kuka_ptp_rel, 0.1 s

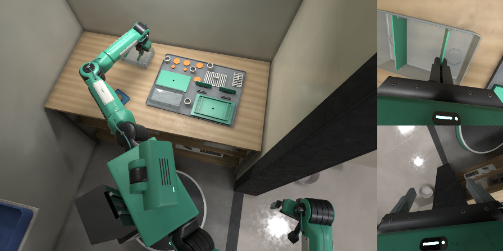R joints 139 67 -115 120 -64 99 -161, 434 -334 1092, 0 0 -100, -53 85 0, 110. L joints 113 97 -116 75 -105 89 18, 357 843 864, -12 20 -97, 61 -76 -23, 2. Torso joints 551. Base. Camera 111 -166 2014, 19 34 -92, 85 -52 -1

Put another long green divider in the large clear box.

R: PTP_REL {A1 -0.01, A2 -0.05, A3 0.00, A4 -0.02, A5 0.01, A6 -0.02, A7 0.02}
L: PTP_REL {A1 -0.01, A2 -0.18, A3 -0.10, A4 -0.67, A5 0.95, A6 -0.25, A7 -0.85}
L: GRIP(0.1)
